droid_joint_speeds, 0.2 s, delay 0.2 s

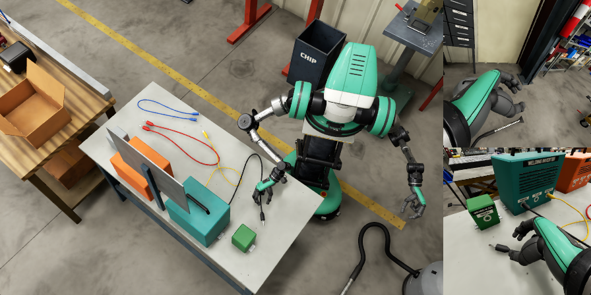R joints 25 53 -39 123 3 -91 131, 510 -273 80, 60 17 -79, 28 -96 1, 31, tips 15 24 124, 24 70 125, 6 69 125, -10 40 66, -21 39 59. L joints -17 29 36 137 33 -63 79, 445 403 195, 71 -41 -57, -51 -86 0, 28, tips 15 -26 124, 24 -68 125, 6 -69 126, -10 -40 66, -21 -39 60. Torso joints 290. Base. Camera 1249 -289 1936, -47 -13 -87, -25 97 -1

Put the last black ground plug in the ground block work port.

[0.01, -0.03, -0.07, -0.01, -0.09, 0.01, -0.06, 0.68, 0.000, 0.000, 0.000, 0.000, 0.000, 0.000, 0.000, 0.000, 0.000, 0.000, 0.000, 0.000, 0.000, 0.000, 0.000, 0.00, 0.00, 0.00, 0.00, 0.00, 0.00, 0.00, 0.71, 0.000, 0.000, 0.000, 0.000, 0.000, 0.000, 0.000, 0.000, 0.000, 0.000, 0.000, 0.000, 0.000, 0.000, 0.000, 0.000, 0.000, 0.000, 0.00]
